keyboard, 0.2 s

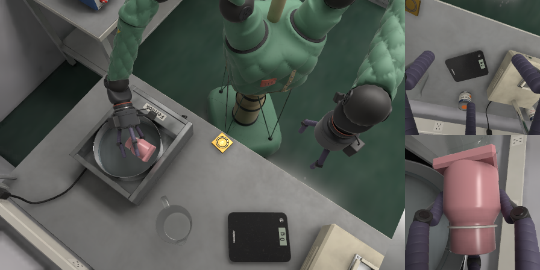R -225 926 291, 23 44 -87, 39 -86 -34, 67. L 308 713 241, 0 100 0, 98 0 18, 102. Camera 1902, 1 93 36, 100 -1 0

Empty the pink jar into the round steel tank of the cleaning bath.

R> k3 l5 x12
